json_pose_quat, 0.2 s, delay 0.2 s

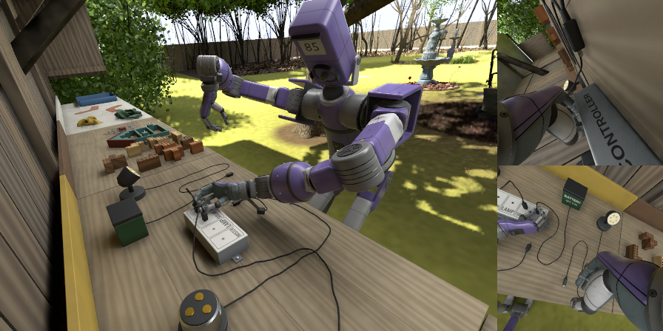R 415 -284 240, -54 14 -83, 78 -28 -56, 23, tips 15 27 124, 21 66 125, 4 66 125, -12 67 122. L 646 -86 65, 99 -1 -15, 1 100 1, 8, tips 15 -37 123, 22 -61 125, 4 -61 125, -12 -56 121. Base. Camera 870 519 513, -52 -73 -45, -79 60 -7
{"right": {"position": [0.415, -0.284, 0.240], "rotation": [0.224, -0.779, -0.555, 0.188], "gripper": 0.023, "thumb": [0.015, 0.027, 0.124], "index": [0.021, 0.066, 0.125], "middle": [0.004, 0.066, 0.125], "ring": [-0.012, 0.067, 0.122]}, "left": {"position": [0.646, -0.086, 0.065], "rotation": [0.651, 0.006, 0.759, -0.002], "gripper": 0.008, "thumb": [0.015, -0.037, 0.123], "index": [0.022, -0.061, 0.125], "middle": [0.004, -0.061, 0.125], "ring": [-0.012, -0.056, 0.121]}, "base": [0.000, 0.000, 0.000]}

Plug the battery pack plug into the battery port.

{"right": {"position": [0.416, -0.284, 0.239], "rotation": [0.224, -0.779, -0.556, 0.187], "index": [0.021, 0.065, 0.126], "ring": [-0.012, 0.066, 0.122]}, "left": {"position": [0.646, -0.082, 0.048], "rotation": [0.644, 0.007, 0.765, 0.000], "gripper": 0.000, "thumb": [0.022, -0.079, 0.098], "index": [0.019, -0.034, 0.113], "middle": [0.005, -0.044, 0.118], "ring": [-0.012, -0.051, 0.119]}}
